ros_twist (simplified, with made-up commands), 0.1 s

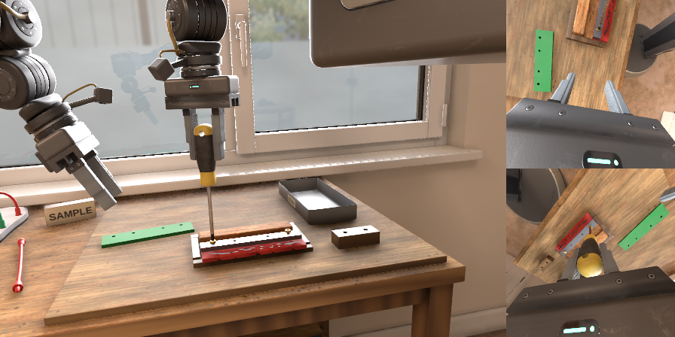R 502 71 940, 0 0 -100, 79 62 0, 33. L 559 220 885, -18 -45 -88, -93 36 0, 56. Camera -40 326 1048, 82 -52 -23, -54 -84 -5

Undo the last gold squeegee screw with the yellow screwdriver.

right_twist: {linear: {x: 0.004, y: 0.003, z: 0.000}, angular: {x: 0.00, y: 0.01, z: 1.54}}
right_gripper: {position: 0.001}
left_twist: {linear: {x: 0.000, y: 0.000, z: 0.000}, angular: {x: 0.00, y: 0.00, z: 0.00}}
left_gripper: {position: 0.056}
